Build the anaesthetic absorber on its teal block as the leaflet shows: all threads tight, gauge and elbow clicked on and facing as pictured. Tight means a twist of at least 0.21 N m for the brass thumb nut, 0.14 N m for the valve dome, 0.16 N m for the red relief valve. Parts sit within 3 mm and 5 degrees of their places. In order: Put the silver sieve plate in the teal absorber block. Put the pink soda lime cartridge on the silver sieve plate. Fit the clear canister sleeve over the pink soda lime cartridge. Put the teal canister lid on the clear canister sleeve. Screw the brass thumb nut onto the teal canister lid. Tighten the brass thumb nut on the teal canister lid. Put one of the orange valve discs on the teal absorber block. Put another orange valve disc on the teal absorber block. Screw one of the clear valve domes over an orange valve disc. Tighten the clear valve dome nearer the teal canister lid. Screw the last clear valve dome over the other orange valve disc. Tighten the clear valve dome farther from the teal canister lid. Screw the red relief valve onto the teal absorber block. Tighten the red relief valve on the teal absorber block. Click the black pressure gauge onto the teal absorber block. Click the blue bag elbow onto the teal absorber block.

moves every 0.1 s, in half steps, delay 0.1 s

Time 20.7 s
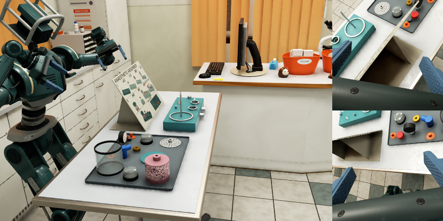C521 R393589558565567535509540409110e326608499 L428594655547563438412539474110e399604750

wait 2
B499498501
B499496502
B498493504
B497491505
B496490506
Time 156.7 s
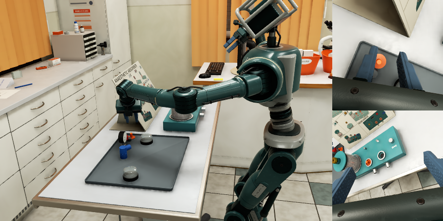C521 R577589701426567495530540587110e643618732 L450654595502587548600499497032e512604527

L495526496
L498508499
L500500500500500500500
L500500500
hold
L500502500
L498518499e504500498
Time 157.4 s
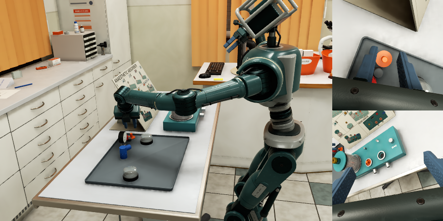C521 R577589701426567495530540587110e643618732 L450656595502588548600500497032e512605528

L500534497
L500540497
L500538500
L500522500
hold
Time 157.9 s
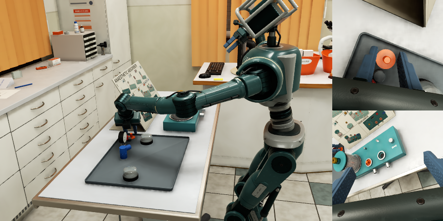C521 R577589701426567495530540587110e643618732 L449665595502588548600499497032e512608529

hold
L500500500502500501468
hold
L500500500500500500500
hold
hold
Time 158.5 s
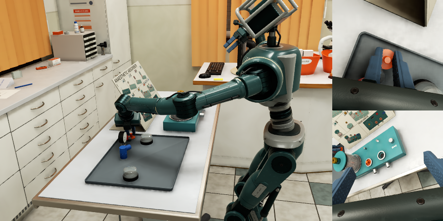C521 R577589701426567495530540587110e643618732 L449665595502587549600500497011e512608529

hold
hold
hold
L500474500
L502446501
L505420504
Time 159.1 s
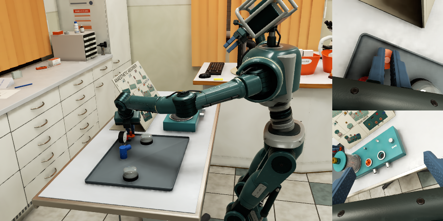C521 R577589701426567495530540587110e643618732 L450657595501587549600500497010e512606528

L508406509
L519400521
L532406531
L544418544500498500500
L554430554500496500500
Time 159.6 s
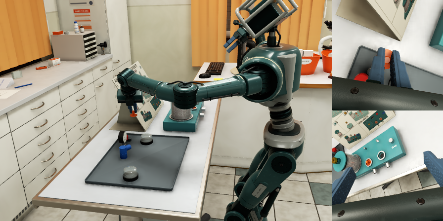C521 R577589701426567495530540587110e643618732 L457634602501587549600500498010e512596525

L563446562500494500500
L568460568500494500500e499476504
L571470571500496500500e495476516
L573476572501496498500
L575482573501496498500
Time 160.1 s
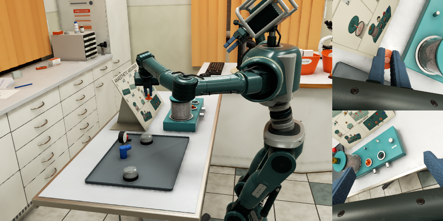C521 R577589701426567495530539587110e643618732 L478622622498587549600500503010e511590528

L575484573500496500500
L576494574500496500500
L576498574500496500500
L575504573500496500500
L575510573500494500500
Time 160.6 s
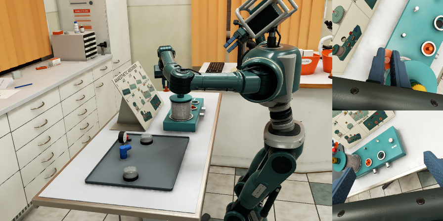C521 R577589701426567495530539587110e643617732 L499622642496588548600500507010e508587540

L575516573e494486562
L575520573500496500500
L573524572502494501500
L573528572
L573530569501496498500
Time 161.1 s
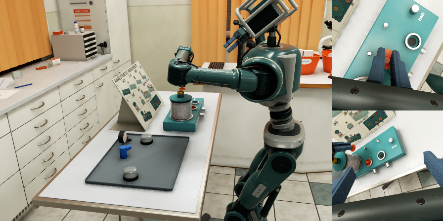C521 R577589701426567495530539587110e643618732 L519628662494587548599501511010e507585560

L570536567501494498500
L556554555
L538570539
L521568519500498500500
L506550505
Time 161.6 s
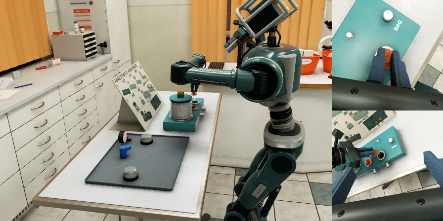C521 R577589701426567495530539587110e643618732 L531644673493587548599500514010e510591576

L501526498
hold
L500500500
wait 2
L500506500
L499512502
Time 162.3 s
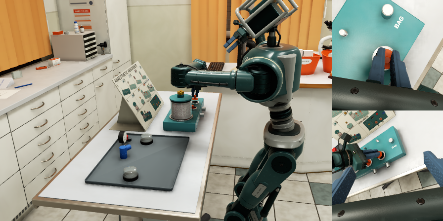C521 R577589701426567495530540587110e643618732 L531646673493587548599500514010e510593576

L499516502
L500518500
L500518500
L500516500
L500516500
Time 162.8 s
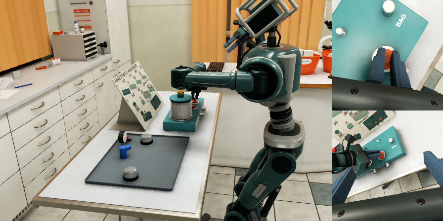C521 R577589701426567495530540587110e643618732 L530651673493587548599500514010e510595576

L500514500e500502500
L500508500e500500500
Le500500500
hold
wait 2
L500500500500500500512
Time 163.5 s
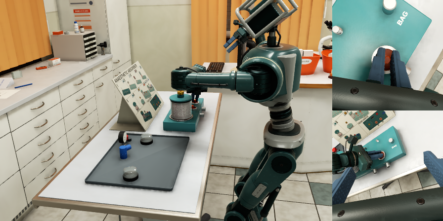C521 R577589701426567495530540587110e643618732 L530653673493587548599500514010e510596576

hold
hold
hold
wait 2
L500474500
L500446500
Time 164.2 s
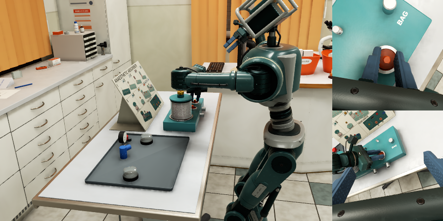C521 R577589701426567495530540587110e643618732 L530651673493587548599500514022e510595576

L498420499
L498404496
L494396488
L490400477500500500540e502444476
L482414462498494499540
